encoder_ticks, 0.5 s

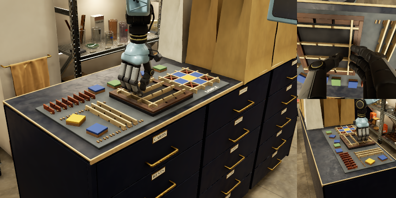R joints -57 88 -59 105 96 58 -135, 653 126 77, 0 -2 -100, 6 100 -2, 18, tips 0 -22 176, 30 20 178, 0 20 178, -30 19 178. Torso joints 860. Base. Camera -117 997 574, 58 -70 -42, -76 -65 2
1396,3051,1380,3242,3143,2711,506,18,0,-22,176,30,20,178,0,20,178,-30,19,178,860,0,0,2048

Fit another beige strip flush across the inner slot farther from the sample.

1345,3021,1424,3231,3191,2715,544,6,0,-16,176,30,14,178,0,15,178,-30,15,178,864,0,0,2048
